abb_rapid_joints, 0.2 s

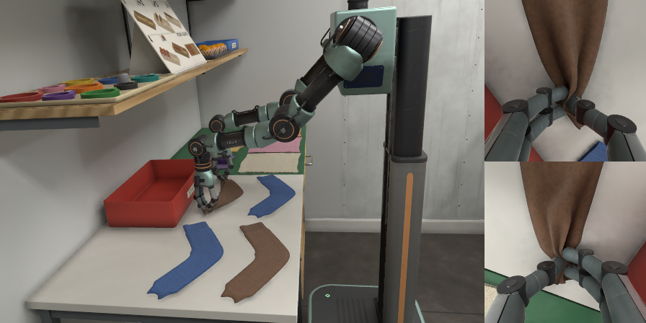R joints 36 -5 46 -4 -81 -25, 589 -188 18, 0 0 -100, 88 48 0, 0, tips 0 -8 145, 12 5 146, -12 5 147. L joints 36 -12 44 -10 -80 -19, 582 117 17, 1 0 -100, -89 46 -1, 0, tips 0 9 145, 12 -5 146, -12 -4 146. Torso joints 802. Base. Camera 188 1375 630, 18 -93 -32, -98 -17 -7
T_ROB_R: MoveAbsJ [35.6,-5.1,45.7,-4.3,-81.2,-25.3], vmax, fine, tool0;
T_ROB_R: g_MoveTo 0.0;
T_ROB_R: Set_thumb [0.0,-8.1,145.5];
T_ROB_R: Set_index [11.5,4.9,146.3];
T_ROB_R: Set_middle [-11.5,5.4,146.6];
T_ROB_L: MoveAbsJ [35.6,-12.3,43.9,-10.5,-79.7,-18.5], vmax, fine, tool0;
T_ROB_L: g_MoveTo 0.0;
T_ROB_L: Set_thumb [0.0,9.2,144.6];
T_ROB_L: Set_index [11.5,-4.9,145.9];
T_ROB_L: Set_middle [-11.5,-3.7,145.8];
Set_torso [802.3];
Set_base [0.0,0.0,0.0];

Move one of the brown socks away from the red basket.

T_ROB_R: MoveAbsJ [36.0,-5.0,44.3,-4.1,-80.5,-25.3], vmax, fine, tool0;
T_ROB_R: g_MoveTo 0.1;
T_ROB_R: Set_thumb [0.0,18.4,129.4];
T_ROB_R: Set_index [11.5,-15.4,135.3];
T_ROB_R: Set_middle [-11.5,-15.7,135.3];
T_ROB_L: MoveAbsJ [35.8,-12.3,42.8,-10.4,-79.1,-18.4], vmax, fine, tool0;
T_ROB_L: Set_thumb [0.0,-14.9,130.5];
T_ROB_L: Set_index [11.5,14.1,135.8];
T_ROB_L: Set_middle [-11.5,15.2,135.5];
Set_base [0.0,-0.1,0.0];
